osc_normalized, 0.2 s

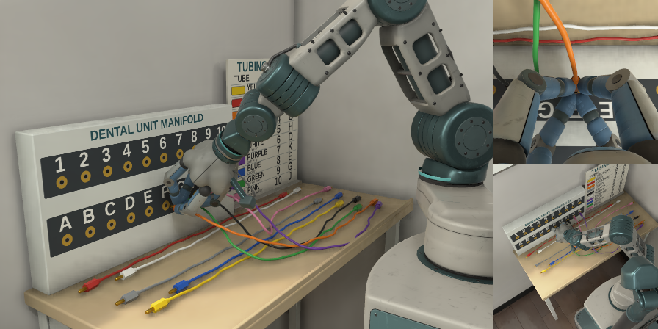R 583 69 923, 71 -1 -71, 50 71 50, 4, tips 0 -14 155, 16 0 157, 0 9 153, -8 0 153. Camera -70 745 1212, 58 -79 -23, -81 -59 -1

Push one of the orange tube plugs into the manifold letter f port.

[0.012, 0.001, -0.003, 0.000, 0.000, 0.000, 1.00, 0.000, 0.000, 0.000, 0.000, 0.000, 0.000, 0.000, 0.000, 0.000, 0.000, 0.000, 0.000]
